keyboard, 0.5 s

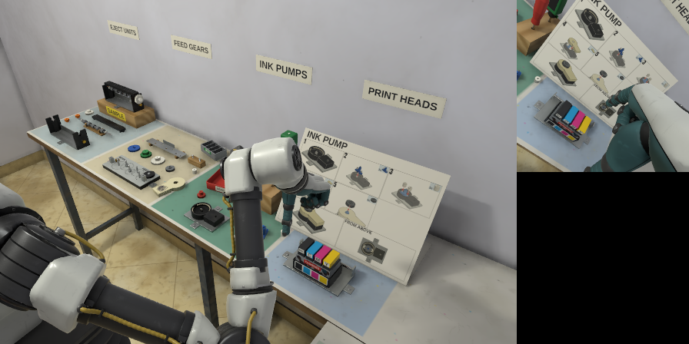R 82 539 642, 4 100 -1, 58 -1 82, 72, tips 15 -12 123, 15 105 124, 6 43 74, -10 40 66, -21 39 60. Base. Camera 803, -1 55 83, 100 2 0

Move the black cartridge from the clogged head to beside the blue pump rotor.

> a16 f39 w19 i1 e3 j2
